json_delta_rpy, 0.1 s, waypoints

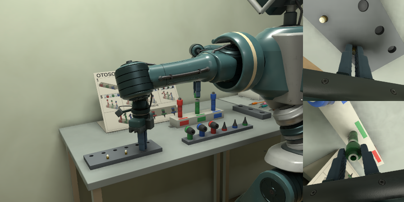R 498 26 943, 1 -1 -100, -95 32 -1, 28. L 300 415 830, 0 -1 -100, 62 -79 1, 8. Base. Camera -587 796 1248, 87 -42 -24, -44 -89 -5

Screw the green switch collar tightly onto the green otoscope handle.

{"right": {"position": {"x": 0.2, "y": -1.7, "z": -4.8}, "rotation": {"roll": -0.5, "pitch": 0.0, "yaw": -0.1}, "grip": 0.21}, "left": {"position": {"x": -0.3, "y": -0.7, "z": -0.1}, "rotation": {"roll": 0.2, "pitch": 0.0, "yaw": 0.1}, "grip": 0.05}}
